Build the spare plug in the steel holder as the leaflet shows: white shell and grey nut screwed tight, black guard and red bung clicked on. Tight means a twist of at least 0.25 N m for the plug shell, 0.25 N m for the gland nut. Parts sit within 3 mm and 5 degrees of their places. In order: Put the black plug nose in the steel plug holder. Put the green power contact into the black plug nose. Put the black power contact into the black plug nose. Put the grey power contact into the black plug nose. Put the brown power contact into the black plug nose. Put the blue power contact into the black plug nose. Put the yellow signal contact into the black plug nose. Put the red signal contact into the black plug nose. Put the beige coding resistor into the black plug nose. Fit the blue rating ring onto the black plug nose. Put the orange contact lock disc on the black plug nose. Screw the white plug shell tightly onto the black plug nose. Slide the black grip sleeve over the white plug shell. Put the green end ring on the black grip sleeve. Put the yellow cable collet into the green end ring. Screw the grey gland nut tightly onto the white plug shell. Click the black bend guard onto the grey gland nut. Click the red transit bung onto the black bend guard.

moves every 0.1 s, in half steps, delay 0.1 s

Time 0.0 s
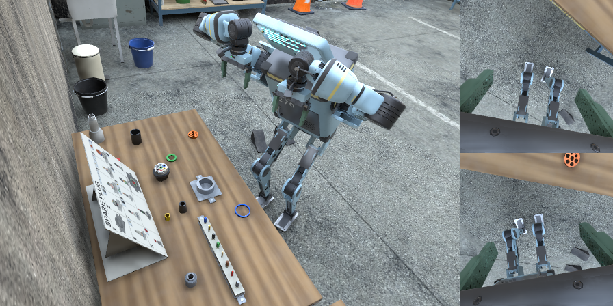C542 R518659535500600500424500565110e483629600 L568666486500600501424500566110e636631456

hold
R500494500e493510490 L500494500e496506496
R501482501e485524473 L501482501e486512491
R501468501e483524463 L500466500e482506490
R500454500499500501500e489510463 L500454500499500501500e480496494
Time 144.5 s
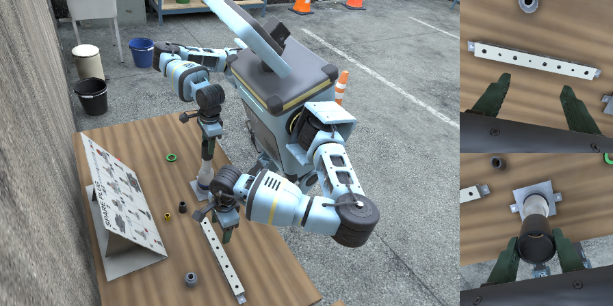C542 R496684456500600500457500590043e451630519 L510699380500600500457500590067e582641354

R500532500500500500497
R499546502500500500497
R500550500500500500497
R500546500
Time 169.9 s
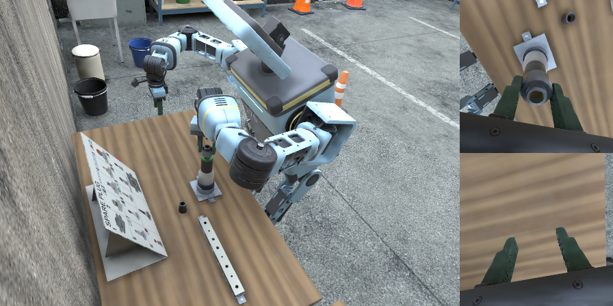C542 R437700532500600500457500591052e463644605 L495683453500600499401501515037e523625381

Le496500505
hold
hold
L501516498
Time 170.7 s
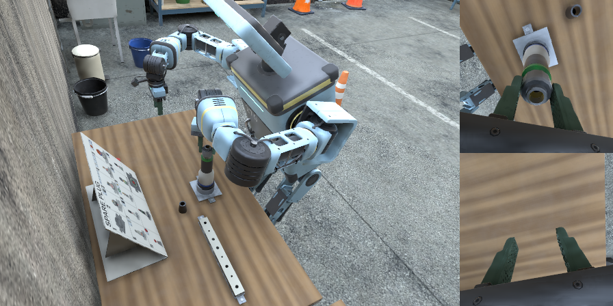C542 R437699532500600500457500591052e463644605 L495688455500600500401500513037e521627383

hold
hold
hold
hold
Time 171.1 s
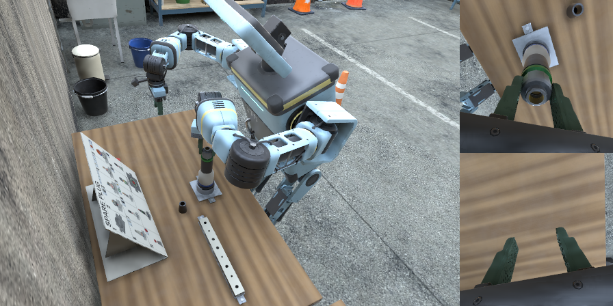C542 R437699532500600500457500591052e463644605 L495690455500600501401500513037e521628382

hold
L500506500497544501500
L500508500497588501500
L501508498497606501500
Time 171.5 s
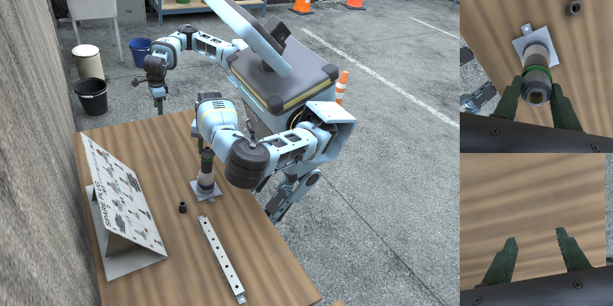C542 R437699532500600500457500591052e463644605 L495690455500600500403500525037e521629382

L499508497498608499500e496516498
L499508497498608499500e498510499
L500508500497608501500
L501508498497608501500
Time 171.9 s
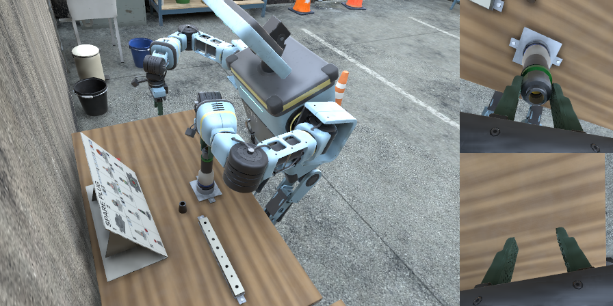C542 R437699532500600500457500590052e463644605 L495690455501600500450500587037e520631382

L501508498498608499500
L501508498498610499500
L501508498497610501500e498510499
L501508498497608501500e498508499
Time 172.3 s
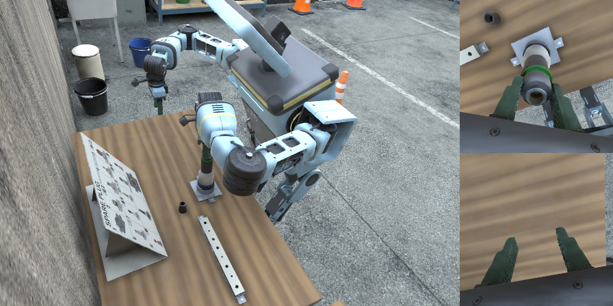C542 R437699532500600500457500591052e463644605 L495690455500600500528500596037e520635382

L499508497498608499500e497510501
L499508497498608499500
L501508498497608501500
L501508498497608501500
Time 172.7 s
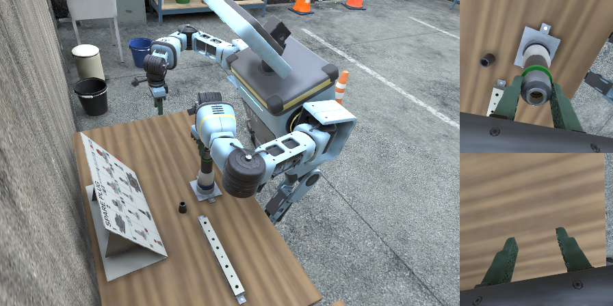C542 R437699532500600500457500591052e463644605 L495690455501600501589499546037e519636382

L499508497497608501500
L499508497497608501500e498510499
L499508497497610501500e498508499
L499508497497610501500e500506500
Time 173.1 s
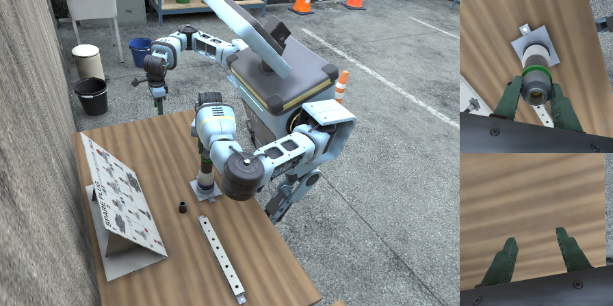C542 R437699532500600500457500591052e463644605 L495690455500600500595500468037e519639382

L499508497497608501500
L499508497499608502500
L499508497499608502500
L498508499497608501500
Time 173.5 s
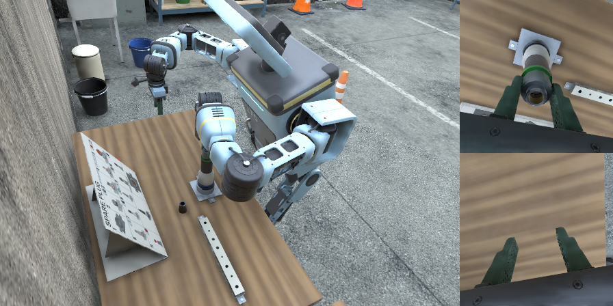C542 R437699532500600500457500591052e463644605 L495690455500600501542500409037e519641382

L498508499497608501500e497506501
L499508497500608500500e501506498
L499508497499608502500e501508498
L500508500497608501500
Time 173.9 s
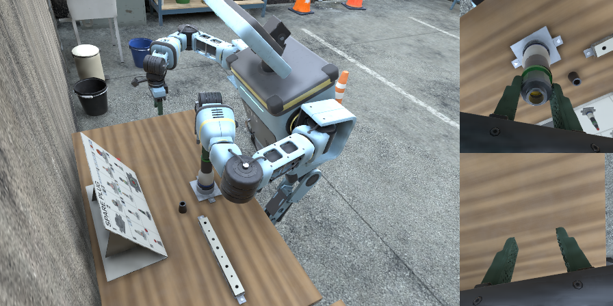C542 R437699532500600500457500590052e463644605 L495690455500600501464501407037e519642382

L498508499497602501500
L499506497500564500500
hold
L500506500499504502500
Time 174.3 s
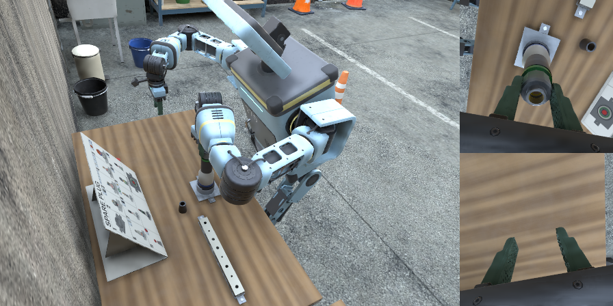C542 R437699532500600500457500590052e463644605 L495690455500600501414501449037e518644382

hold
hold
L498506499500500500510
L498506499500500500509
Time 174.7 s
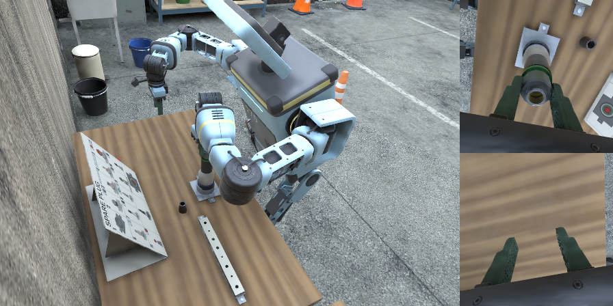C542 R437699532500600500457500591052e463644605 L495690455500600500413500451037e518644382

hold
L500500500
L501500498499494502500
L501500498499456502500
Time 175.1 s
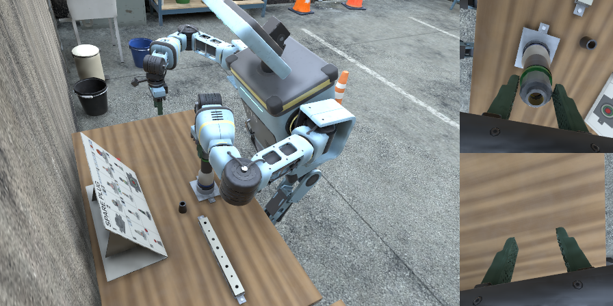C542 R437699532500600500457500591052e463644605 L495691455500600500413501451046e518644382

L500500500500414500500e500490500
L500500500500396500500
L500500500500392500500
L500500500502392501500
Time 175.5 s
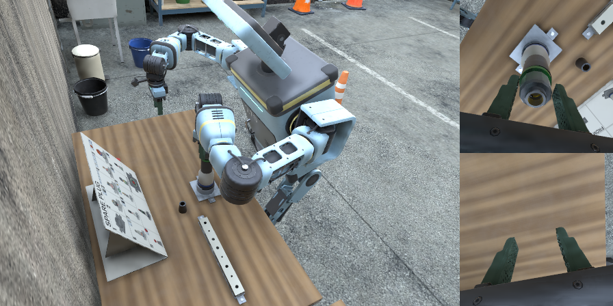C542 R437699532500600500457500591052e463644605 L495691455500600500450500413046e518643382

L500500500502392501500e503488499
L500500500500392500500
L500498500500392500500
L499500502502392501500
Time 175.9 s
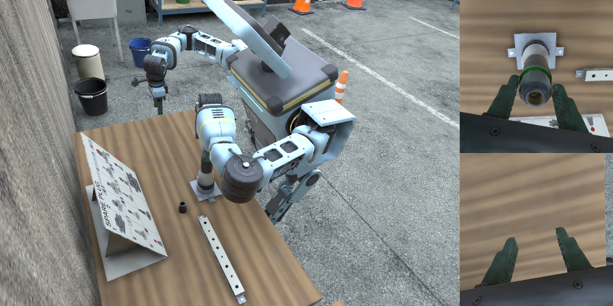C542 R437699532500600500457500591052e463644605 L495691455500600500529500404046e519641382

L500500500502392501500
L500500500500392500500e500488500
L500500500500392500500
L500500500500392500500
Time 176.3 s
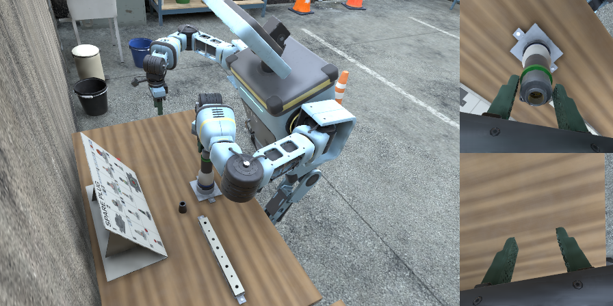C542 R437699532500600500457500591052e463644605 L495691455500600500590500456046e519640382

L500500500500392500500e502486501
L500500500502392501500
L500498500502392501500
L500500500500392500500
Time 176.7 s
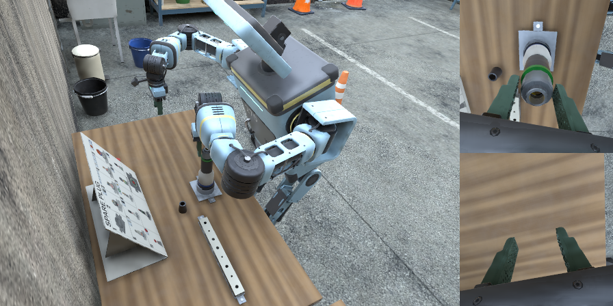C542 R437699532499600500458500591052e463644605 L495690455500600500594500535046e519637382

L500498500500392500500e502482501
L500500500502392501500
L500500500502392501500
L500500500500392500500
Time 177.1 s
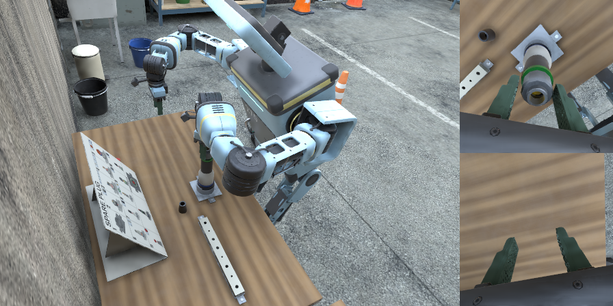C542 R437699532500600500457500591052e463644605 L495690455500600500539500592046e520634382

L500500500500394500500e502482501
L502500501502392501500
L500498500502392501500
L500500500500392500500
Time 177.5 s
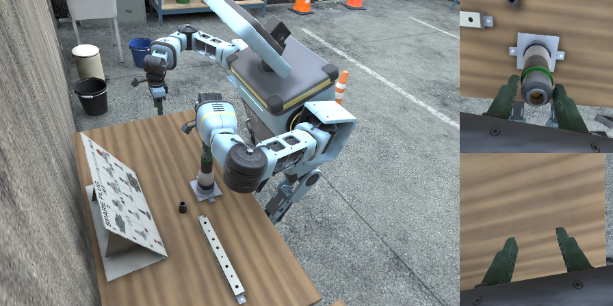C542 R437699532500600500457500591052e463644605 L495690455500600500459500591046e520632382

L500500500500392500500
L500500500502392501500e504482502
L500500500502400501500
L500500500500438500500
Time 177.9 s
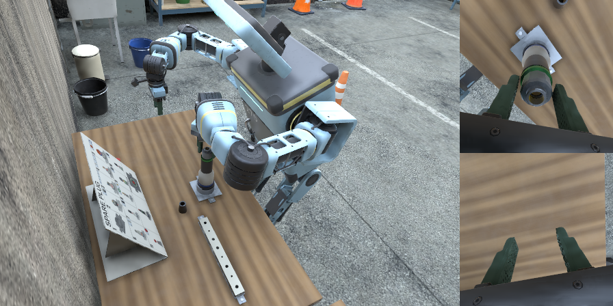C542 R437699532500600500457500591052e463644605 L495690455500600500406500533046e520629383

L500498500500478500500
L500500500
L500500500500500500460
L500500500500500500460
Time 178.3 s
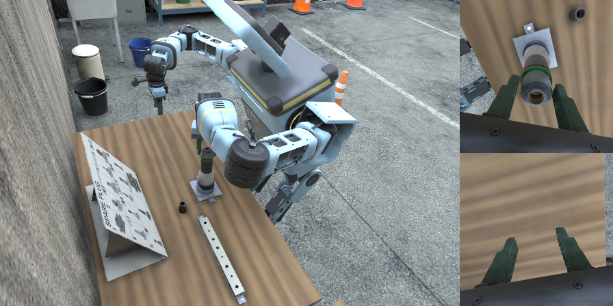C542 R437699532500600500457500591052e463644605 L495690455500600500400500505046e521628383

L500500500500500500460
L500500500500500500490
L500500500500508500490
L500500500500546500490
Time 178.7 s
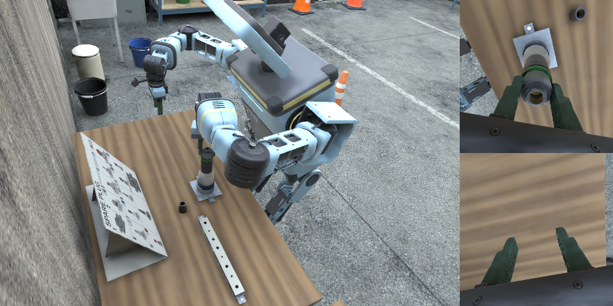C542 R437699532500600500457500591052e463644605 L495690455500600500400500505037e521628383

L500500500500586500500
L500500500500606500500e498512499
L500500500498610499500
L500500500498608499500
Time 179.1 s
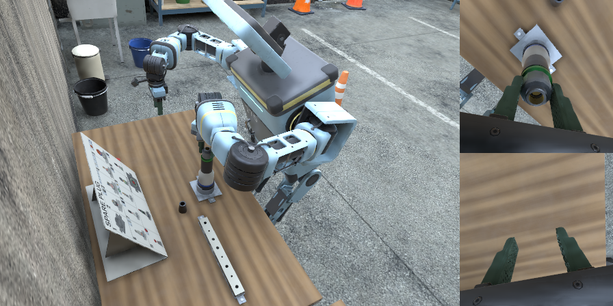C542 R437699532500600500457500591052e463644605 L495690455500600500417500556037e520630382

L500500500498608499500
L501500498498610499500e498510499
L501500498498610499500
L501500498498608499500
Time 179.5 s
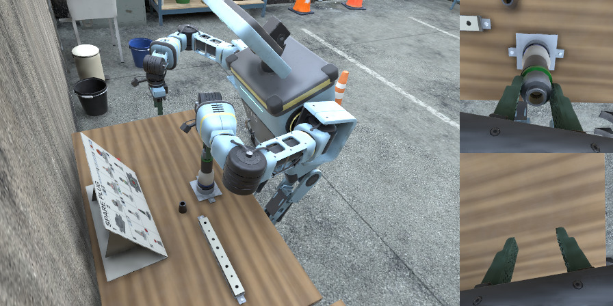C542 R437699532500600500457500591052e463644605 L495690455500600501485499599037e520633382

L501500498497608501500e497508501
L501500498497610501500
L501500498497610501500
L500500500497608501500e496506505
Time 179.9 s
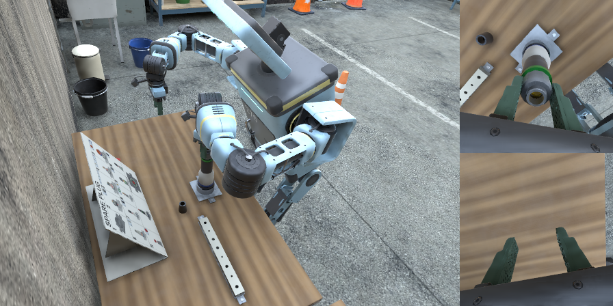C542 R437699532500600500457500590052e463644605 L495690455500600501562499578037e520636382

L498500499496608500500
L499500497497610501500
L499500497497610501500e500504500
L499500497497610501500
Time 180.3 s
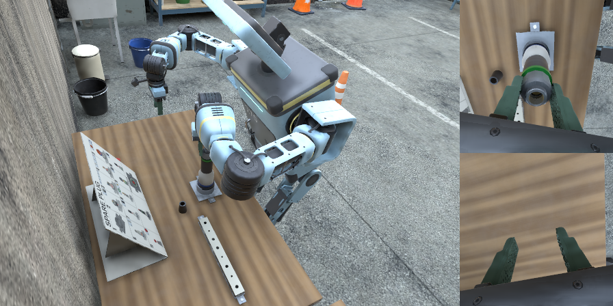C542 R437699532500600500457500591052e463644605 L495690455501600501600499508037e519639382

L498500499497608501500
L500500500497608501500
L500500500497610501500e497504501
L498500499499610502500
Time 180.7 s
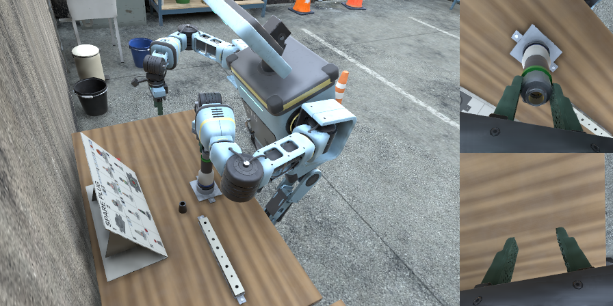C542 R437699532500600500457500591052e463644605 L495690455501600500574500432037e519641382

L499500497499608502500
L499500497499608502500
L498500499497610501500e497504501
L498500499497610501500
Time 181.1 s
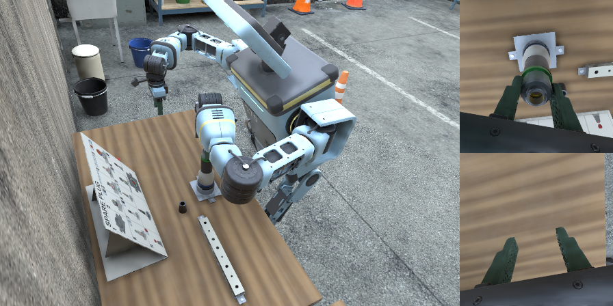C542 R437699532500600500457500591052e463644605 L495690455500600501501501400037e519643382

L500500500497608501500
L500500500499608502500e500502500
L498500499499602502500
L498500499498564499500
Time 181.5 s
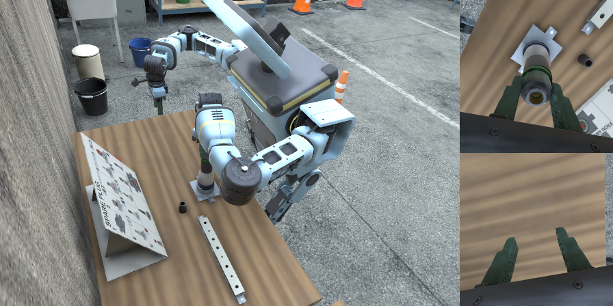C542 R437699532500600500457500591052e463644605 L495690455500600501427501432037e518644382

L498500499497522501500
hold
L501500498499500502500
hold
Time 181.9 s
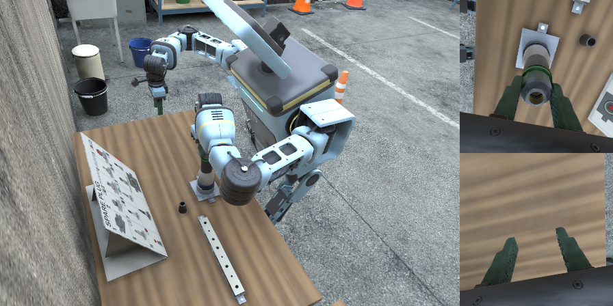C542 R437699532500600500457500591052e463644605 L495690455500600500411501455037e518644382

hold
L498500499497500501510
L498500499497500501509
L500500500500500500500
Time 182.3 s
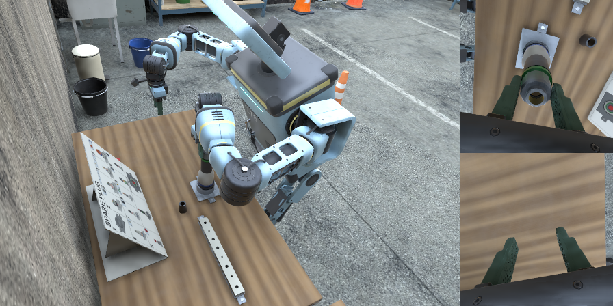C542 R437699532500600500457500591052e463644605 L495690455500600500411500455046e518644382

hold
L500500500500492500500
L500500500500454500500
L500500500500414500500
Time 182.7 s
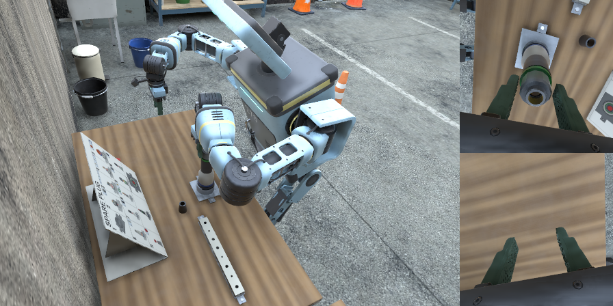C542 R437699532500600500457500591052e463644605 L495690455500600500412500453047e518644382

L500500500500396500500e503488499
L500500500502392501500
L500500500501390503500
L502502501500390500500
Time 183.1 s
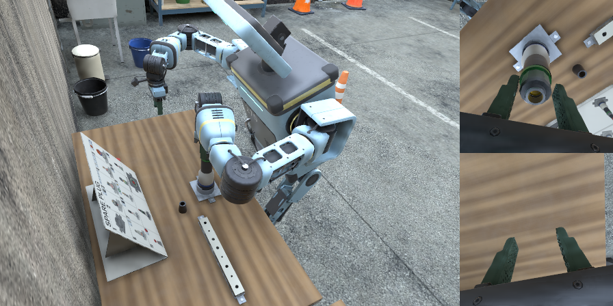C542 R437699532499600500458500591052e463644605 L495690455500600500465500406046e519643382

L499500502500392500500e497490501
L500500500500392500500
L500500500500390500500
L500498500502390501500e503486499
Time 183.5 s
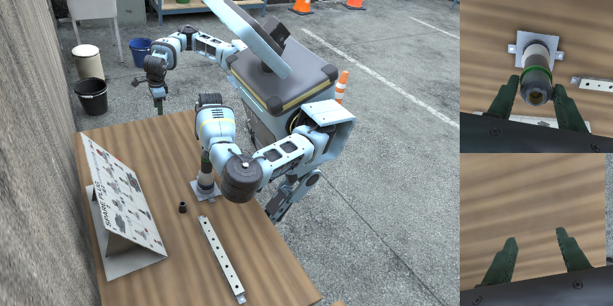C542 R437700532500600500457500590052e463644605 L495691455500600500545500411046e519641382

L500500500502392501500
L500500500500392500500
L500500500500392500500
L500500500500390500500e502486501
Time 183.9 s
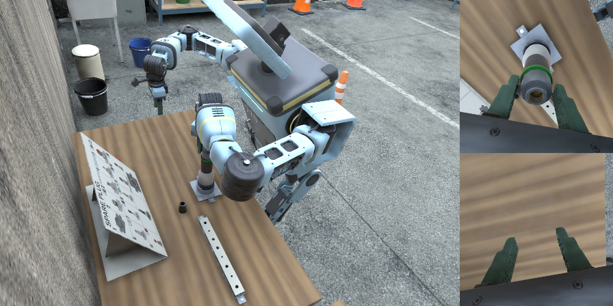C542 R437699532500600500457500591052e463644605 L495690455500600500596500472046e519639382

L500500500502390501500
L500500500502392501500
L500502500500392500500
L500500500500392500500e500488500
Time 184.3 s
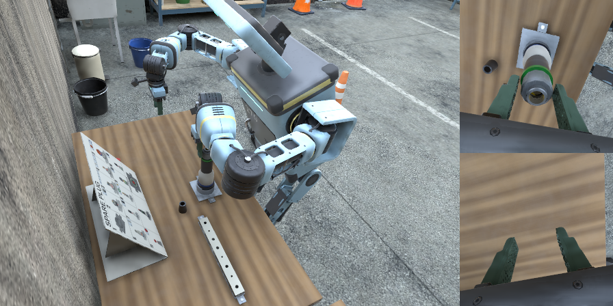C542 R437699532500600500458500591052e463644605 L495691455500600500586500552046e519637382

L500498500502390501500
L500498500502390501500
L500498500500392500500e502484501
L500502500500392500500
